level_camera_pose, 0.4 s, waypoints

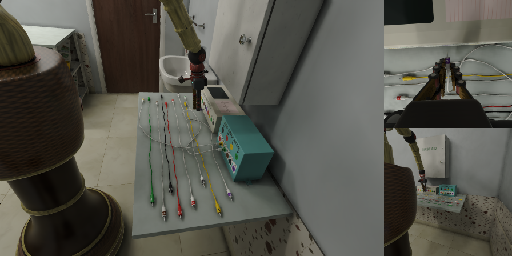R 92 536 914, 14 99 3, 19 0 -98, 11. Base. Camera 604, 7 60 80, 99 -11 0
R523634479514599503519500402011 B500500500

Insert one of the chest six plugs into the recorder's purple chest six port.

R526634479514599503518500402000
